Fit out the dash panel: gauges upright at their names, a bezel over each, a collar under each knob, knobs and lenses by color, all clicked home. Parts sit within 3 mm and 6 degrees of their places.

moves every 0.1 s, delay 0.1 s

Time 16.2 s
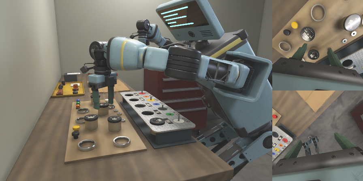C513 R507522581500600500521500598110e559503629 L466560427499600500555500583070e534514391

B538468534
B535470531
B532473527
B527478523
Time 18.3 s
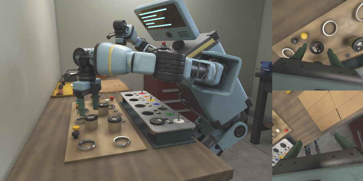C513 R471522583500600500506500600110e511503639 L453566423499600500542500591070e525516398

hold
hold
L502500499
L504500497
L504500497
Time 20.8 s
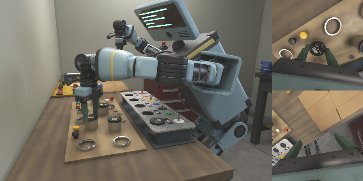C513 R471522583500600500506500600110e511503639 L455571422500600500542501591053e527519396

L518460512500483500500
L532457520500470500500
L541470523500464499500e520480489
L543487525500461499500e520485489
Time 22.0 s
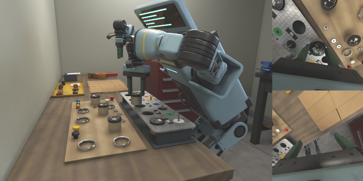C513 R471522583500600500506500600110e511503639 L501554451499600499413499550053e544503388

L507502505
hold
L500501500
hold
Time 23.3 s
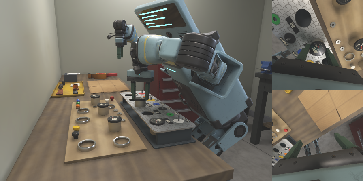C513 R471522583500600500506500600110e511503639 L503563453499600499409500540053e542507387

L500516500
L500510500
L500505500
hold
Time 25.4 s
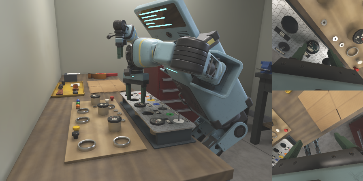C513 R471522583500600500506500600110e511503639 L497563455499600499425500567070e537508390

L465500508500548500500
L465500508500549500500
L465501508500549500500e480506517
L465502508500549501500e481505518
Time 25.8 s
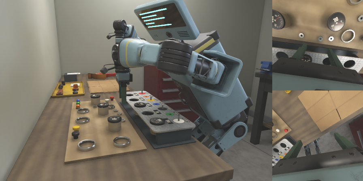C513 R471522583500600500506500600110e511503639 L481563458499600500489500599070e528510397

L465503508500549501500e481507519
L466504508500547500500e482506520
L468504508500545500500e482505522
L475503506500536501500
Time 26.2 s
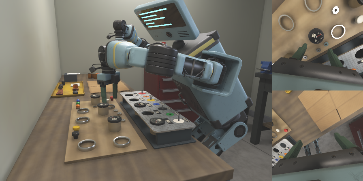C513 R471522583500600500506500600110e511503639 L466564461500600500558500581070e519513406

L484503503500523501500
L492502501500511501500
L498502501
L500501500
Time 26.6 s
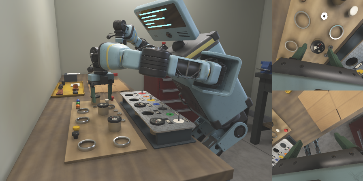C513 R471522583500600500506500600110e511503639 L458566463499600500584501554070e515515411

L500501500500500500500
hold
hold
L502500498
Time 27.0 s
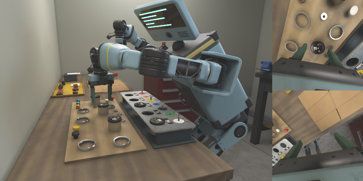C513 R471522583500600500506500600110e511503639 L458566463499600500585501553070e515515411

L503500497
L502500497
L502500498
hold
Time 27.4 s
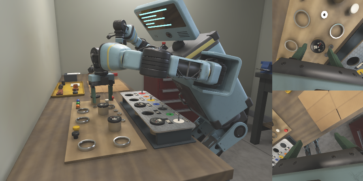C513 R471522583500600500506500600110e511503639 L459566462499600500585501553070e515515410

hold
hold
L501507500
L501513500
L501513499
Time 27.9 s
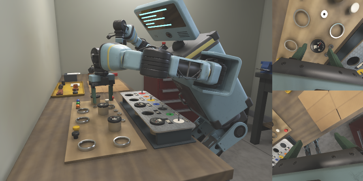C513 R471522583500600500506500600110e511503639 L459568462499600500585501553070e516517410

L501508499
hold
hold
L500500501500500500472
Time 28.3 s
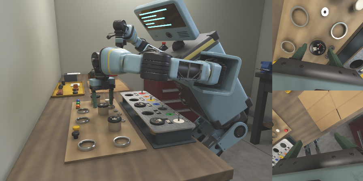C513 R471522583500600500506500600110e511503639 L460571462499600500585501553070e516518409

hold
L500500500
hold
hold
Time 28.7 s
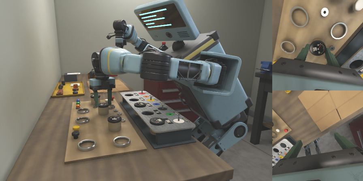C513 R471522583500600500506500600110e511503639 L460571462499600500585501553054e516518409

hold
L500487499500499499500
L503473498500495499500e503483501
L513461493500482500500
L524458485500468500500
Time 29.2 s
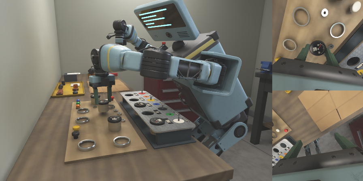C513 R471522583500600500506500600110e511503639 L460565461500600500583500556054e516514409

L531469479500457500500
L535485476500450500500e529491471
L537496476500447499500e532492471
L538499476500447499500
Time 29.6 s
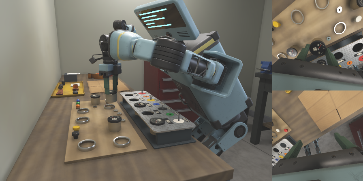C513 R471522583500600500506500600110e511503639 L473552453499600500535500594054e527508399

L538501476500447499500
L537501476500447499500
L537502476500446499500e537501477
L537503476500447500500
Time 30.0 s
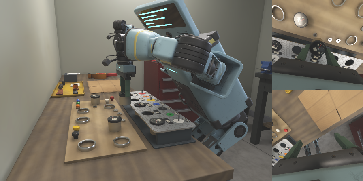C513 R471522583500600500506500600110e511503639 L489552443499600500456500590054e542507387

L537504477500447500500
L535504478500449499500
L527503482500460499500
L518503488500473500500
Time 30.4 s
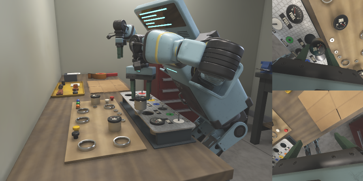C513 R471522583500600500506500600110e511503639 L505554432499600500405499531054e559511378

L509503494500486500500
hold
hold
L500500501
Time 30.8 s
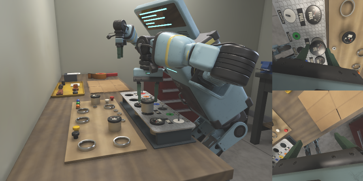C513 R471522583500600500506500600110e511503639 L510555429499600500400499506054e565513376

hold
L500500500
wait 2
L501502501499499500500
L502506501498499500500
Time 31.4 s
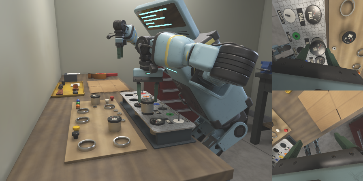C513 R471522583500600500506500600110e511503639 L510556429499600500400499506054e565513376

L501508501
L500510501
L500513500
L500517500
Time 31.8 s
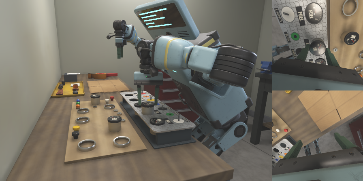C513 R471522583500600500506500600110e511503639 L511560430499600498400499506054e564514376

L500518500
L500516500
L500510500
L500504500
